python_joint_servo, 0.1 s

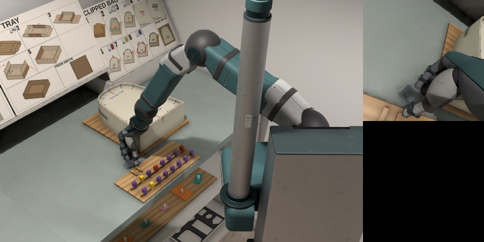R joints -53 61 88 7 17, 394 491 815, -27 -7 -96, 75 61 -26, 35, tips 17 -1 125, 21 49 123, 5 50 122. Torso joints 717. Base. Camera -928 318 1979, 80 0 -60, 0 -100 1
arm.servo_j([-0.932, 1.073, 1.541, 0.126, 0.304])
arm.gripper.move(0.035)
arm.move_thumb(0.017, -0.001, 0.125)
arm.move_index(0.021, 0.049, 0.123)
arm.move_middle(0.005, 0.050, 0.122)
torso.move(0.717)
base.move(0.000, 0.000, 0.000)

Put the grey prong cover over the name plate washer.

arm.servo_j([-0.929, 1.071, 1.546, 0.119, 0.235])
arm.gripper.move(0.034)
arm.move_thumb(0.016, 0.000, 0.125)
